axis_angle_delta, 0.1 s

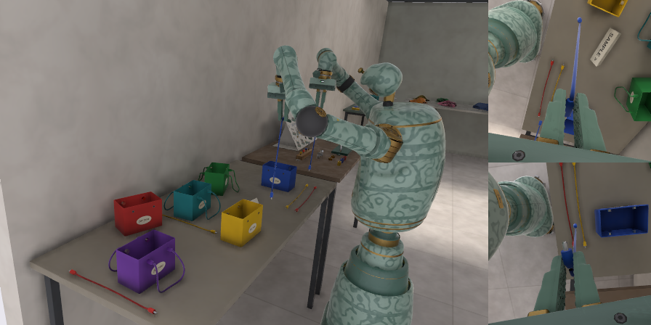R 365 -141 431, 0 15 -99, 100 0 0, 11. L 428 237 432, -1 -16 -99, 100 -1 -1, 11. Base. Camera 87 1534 688, 33 -89 -31, -93 -37 6

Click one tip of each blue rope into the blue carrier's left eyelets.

right position: 0.0 0.0 0.0; gripper: 0.0
left position: 0.0 0.0 0.0; gripper: 0.0
base: 0.1 -4.7 -3.3
